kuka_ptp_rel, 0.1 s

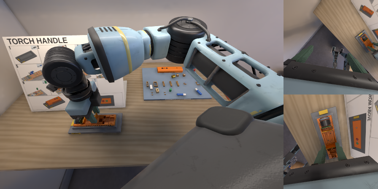R joints 133 16 -94 99 97 -86 24, 485 -16 64, 0 0 -100, 84 -54 0, 31. L joints 157 54 -91 103 114 -109 53, 469 289 265, 0 0 -100, 0 -100 0, 110. Torso joints 271. Base. Head -34 48. Camera 219 -44 410, 55 -38 -74, -56 -83 0

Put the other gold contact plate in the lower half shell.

R: PTP_REL {A1 -0.15, A2 0.00, A3 -0.09, A4 0.02, A5 -0.16, A6 0.11, A7 0.02}
R: GRIP(21.9)
